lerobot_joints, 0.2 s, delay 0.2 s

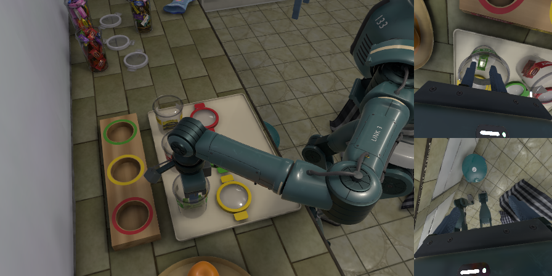R joints 109 52 -90 120 -72 97 -111, 371 -190 194, 0 0 -100, 0 -100 0, 110. L joints 92 89 -93 90 -90 89 -137, 374 557 76, 0 0 -100, 67 -74 0, 31. Torso joints 374. Base. Camera 146 897 772, 31 -56 -77, -88 -48 0
{"right_j1.pos": 108.9, "right_j2.pos": 51.8, "right_j3.pos": -90.1, "right_j4.pos": 119.6, "right_j5.pos": -72.4, "right_j6.pos": 96.9, "right_j7.pos": -111.0, "right_grip.pos": 100, "left_j1.pos": 92.0, "left_j2.pos": 89.1, "left_j3.pos": -93.4, "left_j4.pos": 89.5, "left_j5.pos": -90.0, "left_j6.pos": 88.8, "left_j7.pos": -137.2, "left_grip.pos": 28, "t1.pos": 374.0, "forward.pos": 0.0, "left.pos": 0.0, "turn_left.pos": 0.0}

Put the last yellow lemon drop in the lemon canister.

{"right_j1.pos": 108.9, "right_j2.pos": 51.8, "right_j3.pos": -90.1, "right_j4.pos": 119.6, "right_j5.pos": -72.4, "right_j6.pos": 96.9, "right_j7.pos": -111.0, "right_grip.pos": 100, "left_j1.pos": 96.3, "left_j2.pos": 92.0, "left_j3.pos": -85.9, "left_j4.pos": 99.9, "left_j5.pos": -88.6, "left_j6.pos": 101.2, "left_j7.pos": -128.0, "left_grip.pos": 28, "t1.pos": 373.9, "forward.pos": 0.0, "left.pos": -0.1, "turn_left.pos": 0.0}
